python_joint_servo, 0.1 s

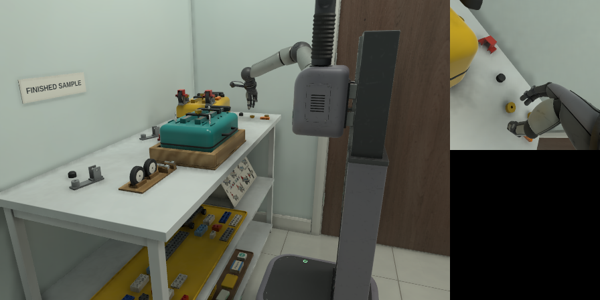R joints 148 60 2 77 -96 -64 95, 445 -579 829, 0 1 -100, 1 -100 -1, 43, tips 12 12 104, 20 67 105, 5 67 105, -8 34 55. Torso joints 636. Base. Camera -39 1100 1153, 34 -89 -31, -94 -35 -1
arm.servo_j([2.578, 1.055, 0.027, 1.338, -1.668, -1.116, 1.662])
arm.gripper.move(0.043)
arm.move_thumb(0.012, 0.012, 0.104)
arm.move_index(0.020, 0.067, 0.105)
arm.move_middle(0.005, 0.067, 0.105)
arm.move_ring(-0.008, 0.034, 0.055)
torso.move(0.636)
base.move(0.000, 0.000, 0.000)

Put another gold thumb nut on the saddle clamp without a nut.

arm.servo_j([2.505, 1.069, 0.055, 1.234, -1.646, -1.073, 1.600])
arm.gripper.move(0.044)
arm.move_thumb(0.013, 0.011, 0.104)
